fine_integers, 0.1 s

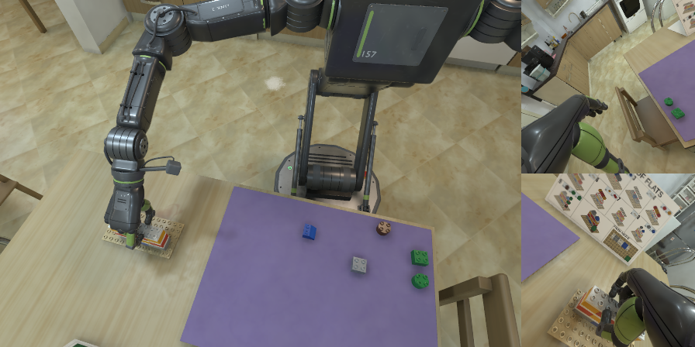R 523 -538 76, 3 2 -100, 99 -11 3, 11, tips 18 29 104, 18 66 106, 6 45 63, -11 43 56, -22 42 51. L 442 288 306, 0 -1 -100, -100 0 0, 96, tips 15 12 123, 21 -106 124, 4 -106 125, -13 -107 122, -28 -104 102. Base. Camera 746 -231 738, -53 -7 -85, -11 99 -1
52301,-53755,7609,23363,20915,573,1137,1775,2900,10415,1772,6602,10569,605,4473,6271,-1050,4307,5592,-2185,4190,5097,44203,28759,30550,22189,-22188,99,9600,1502,1197,12309,2110,-10566,12423,398,-10619,12530,-1256,-10691,12154,-2815,-10437,10222,0,0,0

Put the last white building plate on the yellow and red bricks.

52005,-53556,5985,23391,21099,272,0,1786,3639,10273,1909,5738,10380,605,4475,6262,-1073,4335,5553,-2133,4121,5114,44361,28638,30535,22186,-22185,57,9600,1500,1195,12310,2112,-10563,12425,398,-10617,12531,-1257,-10691,12154,-2816,-10435,10223,7,4,4
